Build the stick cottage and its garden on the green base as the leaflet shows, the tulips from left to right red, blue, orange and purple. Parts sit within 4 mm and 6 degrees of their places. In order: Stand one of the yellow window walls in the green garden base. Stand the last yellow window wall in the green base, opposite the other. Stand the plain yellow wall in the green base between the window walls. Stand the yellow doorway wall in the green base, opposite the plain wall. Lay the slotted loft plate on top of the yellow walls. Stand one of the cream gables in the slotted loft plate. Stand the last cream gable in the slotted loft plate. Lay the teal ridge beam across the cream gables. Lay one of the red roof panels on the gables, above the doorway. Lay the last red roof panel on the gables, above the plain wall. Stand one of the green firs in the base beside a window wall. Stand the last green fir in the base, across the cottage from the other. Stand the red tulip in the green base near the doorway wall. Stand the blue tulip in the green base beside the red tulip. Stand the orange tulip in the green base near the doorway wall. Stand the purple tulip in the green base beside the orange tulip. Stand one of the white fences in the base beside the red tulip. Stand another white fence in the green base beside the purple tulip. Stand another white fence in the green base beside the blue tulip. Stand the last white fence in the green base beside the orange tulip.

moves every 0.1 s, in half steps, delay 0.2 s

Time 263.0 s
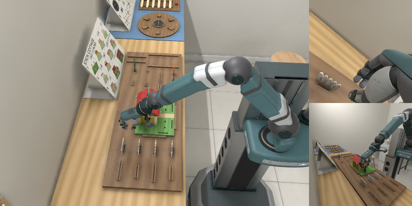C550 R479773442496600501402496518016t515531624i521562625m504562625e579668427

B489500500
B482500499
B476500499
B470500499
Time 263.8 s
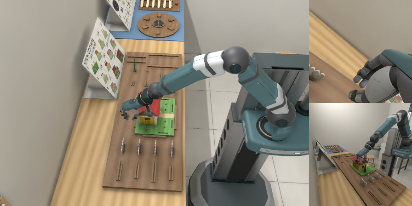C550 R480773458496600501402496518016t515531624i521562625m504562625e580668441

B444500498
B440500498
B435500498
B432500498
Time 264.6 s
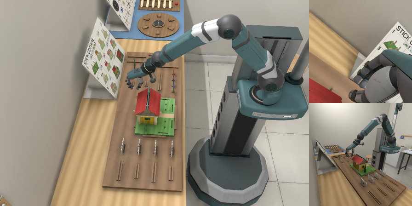C550 R483773510496600501402496519016t515531624i521562625m504562625e583668490

B423500498
B422500498
B423500498
B424500498
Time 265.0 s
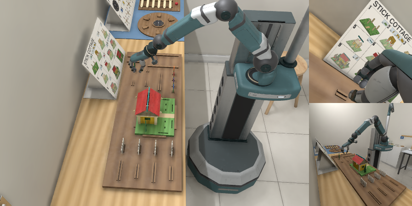C550 R485773542496600501402496520016t515531624i521562625m504562625e585668521

B425500498
B427500498
B429500498
B431500498
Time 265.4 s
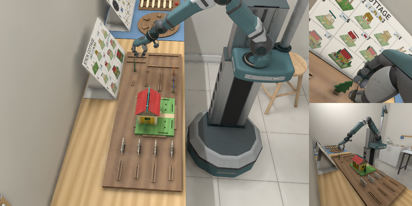C550 R487773571496600501402496520016t515531624i521562625m504562625e587668553

B434500498
B439500498
B443500499
B447500499
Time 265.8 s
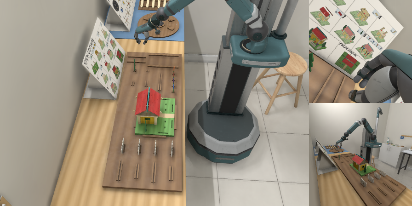C550 R490773604496600501402496521016t515531624i521562625m504562625e589668583

B452500499
B457500499
B462500499
B468500499
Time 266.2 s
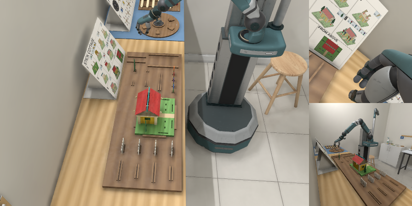C550 R492773626496600501402496521016t515531624i521562625m504562625e591668605

B474500499
B480500499
B486500500
B493500500
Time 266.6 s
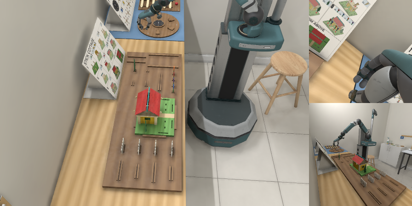C550 R493773639496600501402496521016t515531624i521562625m504562625e592668619

hold
hold
hold
hold
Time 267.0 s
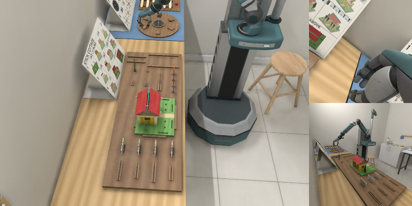C550 R493773642496600501402496522016t515531624i521562625m504562625e592668623

R499500497
R492500480497498501500
R473504436494496501500
R451508373490490500500
